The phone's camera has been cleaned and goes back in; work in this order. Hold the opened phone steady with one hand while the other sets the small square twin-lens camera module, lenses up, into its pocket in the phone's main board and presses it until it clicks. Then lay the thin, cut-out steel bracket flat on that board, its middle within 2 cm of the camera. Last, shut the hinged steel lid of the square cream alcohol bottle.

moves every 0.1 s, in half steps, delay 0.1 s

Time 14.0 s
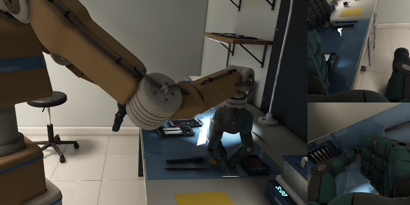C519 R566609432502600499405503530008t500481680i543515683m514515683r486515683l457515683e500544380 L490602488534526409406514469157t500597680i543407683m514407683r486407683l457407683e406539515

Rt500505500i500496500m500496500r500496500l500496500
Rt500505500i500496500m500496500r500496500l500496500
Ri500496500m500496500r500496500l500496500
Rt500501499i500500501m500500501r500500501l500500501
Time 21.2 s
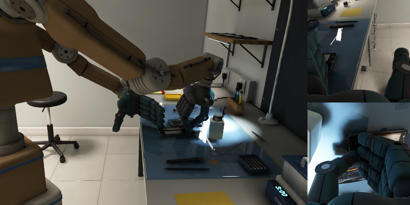C519 R542607496477597507404479483000t500489679i543509683m514509683r486509683l457509683e497542433 L490603488534526409406515469157t500597680i543407683m514407683r486407683l457407683e407537515

R498496494495500493500
R496496499490500489500 Ll500501500e501496502
R494498502488500485500
R493498505490500484500
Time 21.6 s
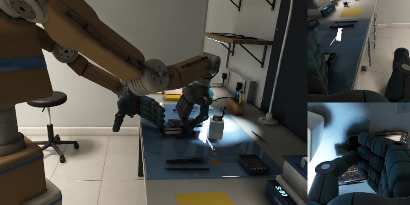C519 R542607495483598502403483484000t500489679i543509683m514509683r486509683l457509683e496543434 L490603488534526409406515469157t500597680i543406683m514406683r486406683l457406683e407537516

R494498500494500483500
R493496498500500481500
R493496498502500482500
R493498498503500484500
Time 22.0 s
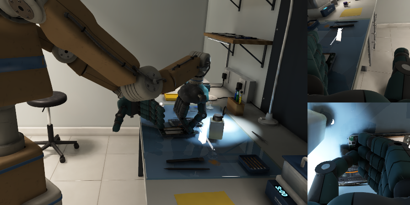C519 R542608495495600499401495485000t500489679i543509683m514509683r486509683l457509683e491549434 L490603488534526409406515469157t500597680i543406683m514406683r486406683l457406683e407537515

R493498498502500489500
Ll500501501e490514497
hold
hold
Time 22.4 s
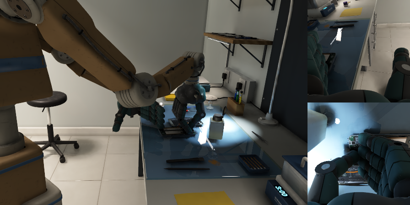C519 R541608495502600501401502485000t500489679i543509683m514509683r486509683l457509683e488553431 L490603488534526409406515469157t500597680i543406683m514406683r486406683l457406683e407538515

hold
Ll500502501
R497498499
R497500499
hold
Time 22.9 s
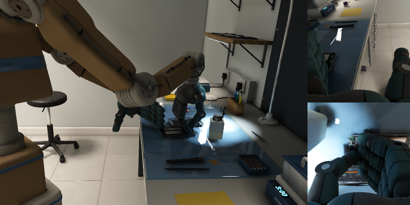C519 R541608495502600501401502484000t500489679i543509683m514509683r486509683l457509683e488553431 L490603488534526409406515469157t500597680i543406683m514406683r486406683l457406683e406539515

R497496499 Le508486504
hold
hold
hold
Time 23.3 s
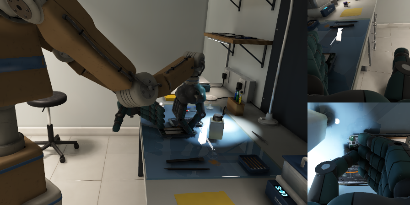C519 R541608495502600501401502484000t500489679i543509683m514509683r486509683l457509683e488553431 L490603488534526409406515469157t500597680i543406683m514406683r486406683l457406683e408536516

hold
Ll500503501
Rt500514493i500494497m500494497r500494497l500494497
Rt500505496i500500498m500500498r500500498l500500498
Rt500492500i500509500m500509500r500509500l500509500
R496494499t500485501i500513500m500513500r500513500l500513500
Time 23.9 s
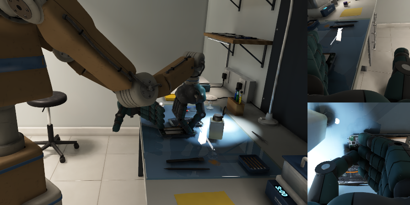C519 R541608495502600501401502484000t500489679i543510683m514510683r486510683l457510683e488553431 L490603488534526409406515469157t500597680i543407683m514407683r486407683l457407683e408536516

Rt500483502i500512501m500513501r500512501l500512501
R496496501t500488502m500508501l500509501
Rm500503500l500503500
Rm500501500
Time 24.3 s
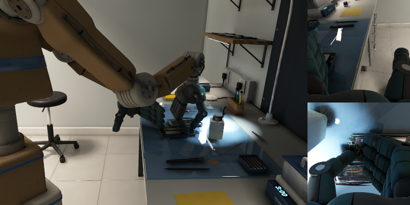C519 R541608495502600501401502485020t500476680i543522683m514522683r486522683l457522683e488553431 L490603488534526410406515469157t500597680i543407683m514407683r486407683l457407683e408536516

Rl500501500
Rt500499500
R497496499
R497492499
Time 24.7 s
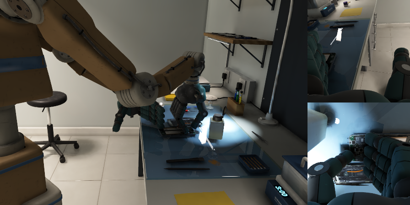C519 R541608496502600501401502484024t500474681i543523683m514523683r486523683l457523683e488553431 L490603488534526409406515469157t500597680i543407683m514407683r486407683l457407683e408536516

R497484499
R496472499
R496466499
R497478499
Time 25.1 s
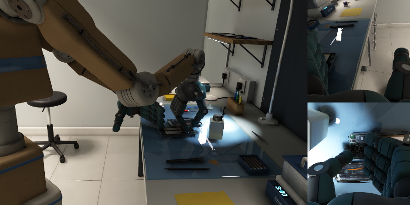C519 R541604496502600501401502484024t500474681i543523683m514523683r486523683l457523683e489552431 L490603488534526409406515469157t500597680i543407683m514407683r486407683l457407683e408536516

hold
hold
hold
R493496498499500503500
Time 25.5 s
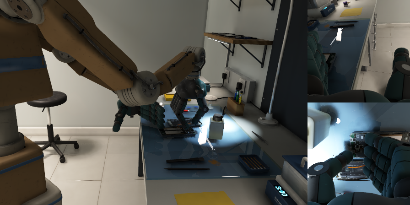C519 R541603495502600501401502484024t500474681i543523683m514523683r486523683l457523683e489552431 L490603488534526409406515469157t500597680i543407683m514407683r486407683l457407683e408536516

R490498495498498505500
R487500492498496507500
R481504490498496511500
R479506488498496513500
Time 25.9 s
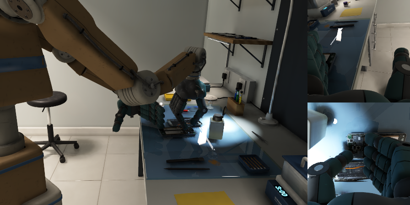C519 R540603494497600499402497483024t500474681i543523683m514523683r486523683l457523683e490551431 L490603488534526409406515469157t500597680i543407683m514407683r486407683l457407683e408537516

R481504490498496513500
R485502493497498510500
R488500496498498507500
hold
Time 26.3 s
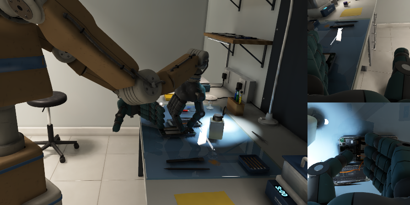C519 R536605493489599497403488481024t500474681i543523683m514523683r486523683l457523683e491551431 L490603488534526409406515469157t500597680i543407683m514407683r486407683l457407683e408537516

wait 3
R497496497
R497498497
R497500499
R497502499
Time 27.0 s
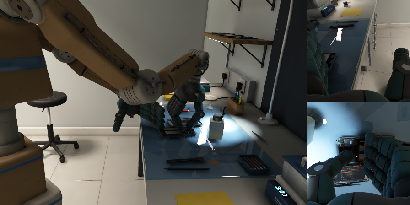C519 R536605492488599497403487480024t500474681i543523683m514523683r486523683l457523683e491550431 L490603488534526409406515469157t500597680i543407683m514407683r486407683l457407683e407537516

R496502499
R496502499
R497496499 Le503494501
R497494499
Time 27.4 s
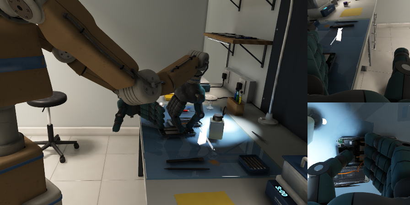C519 R536606492488599497403488480024t500474680i543523683m514523683r486523683l457523683e491551431 L490603488534526410406515469157t500597680i543407683m514407683r486407683l457407683e408536516

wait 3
Ll500503501
hold
hold
R497496499
hold
R496496501
hold
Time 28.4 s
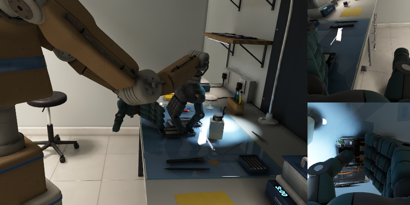C519 R536606492488599497403487480024t500474680i543523683m514523683r486523683l457523683e491551431 L490603488534526410406515469157t500597680i543407683m514407683r486407683l457407683e408535516

R494496500
R495496498
hold
R497500497
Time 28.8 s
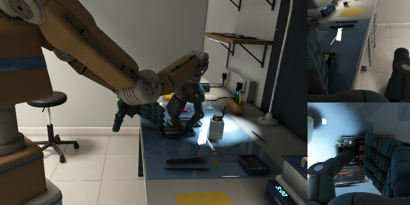C519 R536606493488599497403487480024t500474680i543523683m514523683r486523683l457523683e491551431 L490603488534526409406515469157t500597680i543407683m514407683r486407683l457407683e408535516

R497502497
R495504498
R494508496499500503500
R492510496
R492514494 L487494494
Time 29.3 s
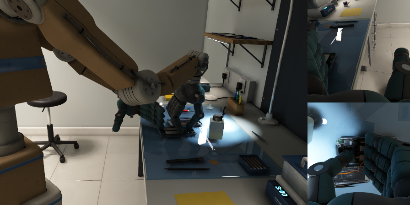C519 R536607492488599498403488480023t500475680i543523683m514523683r486523683l457523683e491551431 L490602488534526410406515469157t500597680i543407683m514407683r486407683l457407683e408535516

R490516495t500498501
R489518493
R489518493498502505500
Rt500497502
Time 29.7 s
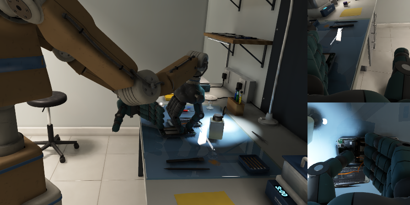C519 R536607492489599498403489480022t500475679i543523683m514523683r486523683l457523683e490551431 L490602488534526410406515469157t500597680i543407683m514407683r486407683l457407683e408536516

Rt500496502
R489518493 Le490516497
hold
Rt500495502 Le487522494
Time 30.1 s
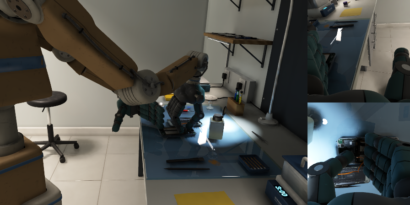C519 R536607492489599498403489481022t500475679i543523683m514523683r486523683l457523683e490551431 L490602488534526410406515469157t500597680i543407683m514407683r486407683l457407683e408536516

hold
Rt500495503
Rt500494503
R489522493498500507500
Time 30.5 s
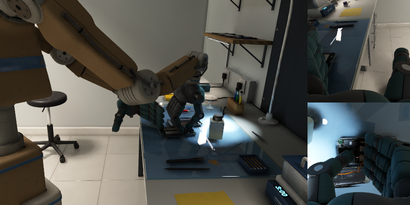C519 R536607492489599498403489481023t500475679i543523683m514523683r486523683l457523683e490551431 L490603487534526410406515469157t500597680i543407683m514407683r486407683l457407683e406539515

R489526493 L490496495
R489528493t500494503
R489530493 L490494495e508486506
R489530493497500510500t500493503 Le508484506
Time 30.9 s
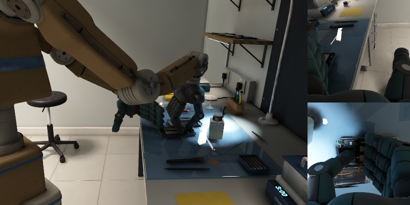C519 R536607492489599498403489480022t500475680i543523683m514523683r486523683l457523683e490551431 L490603487534526410406515469157t500597680i543407683m514407683r486407683l457407683e406539515

R487530492497500510500t500492503
R487530492 L492496496e488520496
Rt500490504
hold
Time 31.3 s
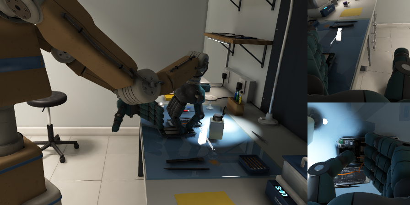C519 R536607492489599498403489480021t500476679i543523683m514523683r486523683l457523683e491551431 L490602487534526410406515469157t500597680i543407683m514407683r486407683l457407683e407538515

Rt500489504
R487526494
R487522494498500507500t500488504
R489518493
R490514495498500505500t500488504 L492496496499498503500
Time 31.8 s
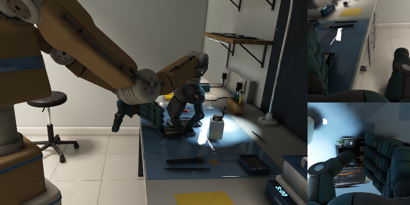C519 R536607492489599498403489480022t500475680i543523683m514523683r486523683l457523683e491551431 L490603487534526410406515469157t500597680i543407683m514407683r486407683l457407683e406539515

R492512496
R495508498 L490494497
R497504497499500504500t500489503 Ll500503501e490516495
R497502499501500502500
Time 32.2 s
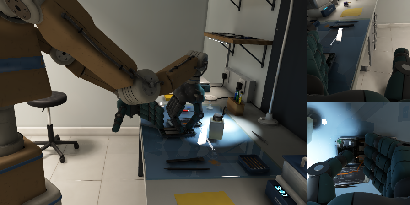C519 R535607492488599497403488480024t500473681i543523683m514523683r486523683l457523683e491551432 L490603487534525410406515469157t500597680i543407684m514407684r486407684l457407684e406539515

R499498498500500500500 L490494495
R499494498t500491502
R499490498
R499488498t500494501
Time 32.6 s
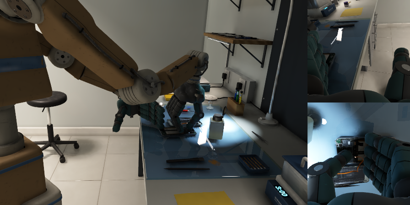C519 R536606492488599497403487480027t500470682i543523683m514523683r486523683l457523683e491551431 L490603488534526410406515468157t500597680i543407684m514407684r486407684l457407684e404542514

R499488498t500497500
R496492499t500505498 Ll500502501
Rt500507498
Rt500507498 L487492494
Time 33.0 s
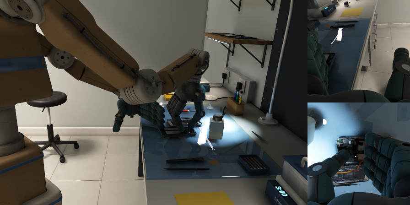C519 R536605492488599497403487480031t500467682i543523683m514523683r486523683l457523683e491550431 L490603488534526410406515468157t500597680i543407684m514407684r486407684l457407684e403543514

hold
hold
R496490499501504497500i500501500m500501500r500501500 L485488495
R494482500501508496500 L484482497
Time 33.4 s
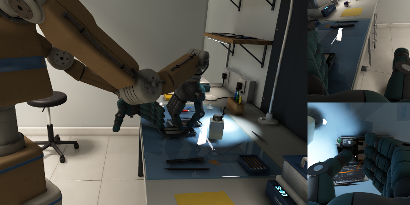C519 R536605492488599497403487480025t500472681i543523683m514523683r486523683l457523683e491550431 L490602488534526410406515469157t500597680i543407684m514407684r486407684l457407684e403544513

R492474501504518492500 L477474502
R489470504507528489500 L470466511l500501501
R484474503510540486500 L452462521l500501500
R483476506511550483500 L439458532l500499500
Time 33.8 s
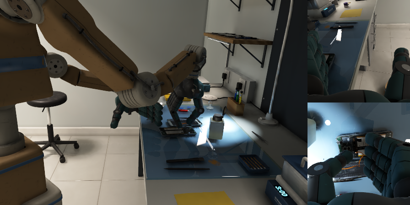C519 R535601493493600501400493493025t500473681i543524683m514524683r486524683l457524683e490553428 L487599489534526410406514468157t500597680i543407684m514407684r486407684l457407684e395554509

R480482509516554484500 L425462541
R479484512518554485500 L419466546
R477488512519554489500 L413472548
R476490515522554490500 L410476546
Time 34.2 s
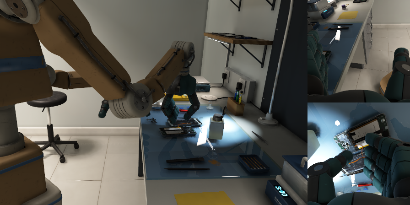C519 R532597495508599512405504532025t500473681i543524683m514524683r486524683l457524683e483560423 L473591498535527410406514468157t500597680i543407684m514407684r486407684l457407684e383563507

R472492516525552493500 L410480544
R470494517526552495500 L409484543
R471494519525552500500 L407484543
R467496522525552504500 L409486543
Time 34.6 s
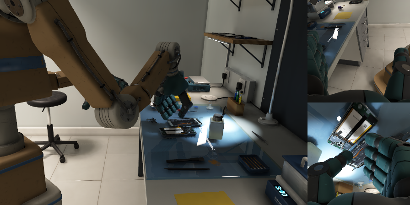C519 R527595499521595523426500567025t500473681i543524683m514524683r486524683l457524683e474567420 L454587508535527410406514468157t500597680i543407684m514407684r486407684l457407684e369569511

R466496525524552508500 L418486539
R466496525522552514500 L433490532
R466498525519552519500 L453492523498500501500
R466498525517552519500 L472494512
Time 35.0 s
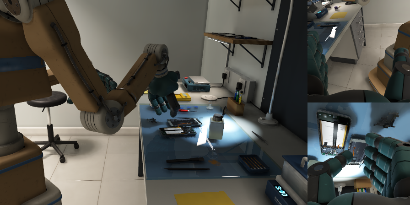C519 R520595504526592530458482589025t500473681i543524683m514524683r486524683l457524683e464571422 L437585516535526410406514468157t500597680i543407684m514407684r486407684l457407684e356571516

R468498524516552520500 L489494504499500498500
R470500523512552523500
R471502521509552526500 L499498498500500500500
R471502521505550526500
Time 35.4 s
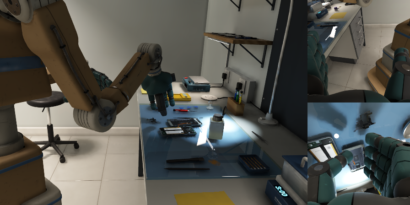C519 R513595510524592531500469595025t500473681i543524683m514524683r486524683l457524683e458572428 L433585518536526410407514467157t500597680i543407684m514407684r486407684l457407684e352571517

R473502520499550526500 L499496498
R475502519497552527500
R479504518494552525500
R482506515492552524500
